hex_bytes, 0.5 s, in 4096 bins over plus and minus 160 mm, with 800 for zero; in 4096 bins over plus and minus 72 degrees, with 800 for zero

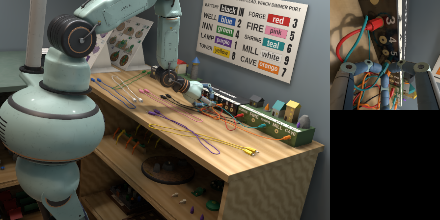R 257 505 1539, 83 45 33, 55 -74 -38, 18, tips 0 -17 132, 14 8 132, -15 8 132. Base. Camera 539, 4 34 94, 99 -11 0

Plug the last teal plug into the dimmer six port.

7C37F67D782D8227EAE0D8008168007E57F38008267F9802800800800
